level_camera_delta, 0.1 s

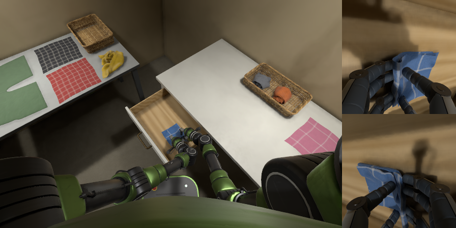R 81 990 356, -30 92 26, 56 39 -73, 11, tips 0 -14 145, 12 14 146, -12 14 146. L 20 990 309, -17 92 36, -56 -39 73, 10, tips 0 14 145, 12 -13 146, -12 -13 146. Base. Head -3 62. Camera 1674, 0 88 47, 100 0 0

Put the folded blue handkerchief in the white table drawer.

R503498495499500500513t500493501i500506501m500506501 L503498495499500500512t500507501i500494501m500494501 B500500500
